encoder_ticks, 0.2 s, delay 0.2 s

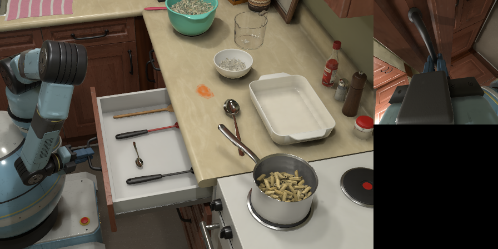R joints 64 52 -28 143 72 90 -98, 346 -265 797, 85 43 -30, -34 1 -94, 12. Camera 401 -1541 2062, 17 72 -67, 97 -23 0
2774,2642,1726,3672,2865,3068,929,12

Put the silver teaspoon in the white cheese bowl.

2772,2638,1724,3673,2866,3066,927,32
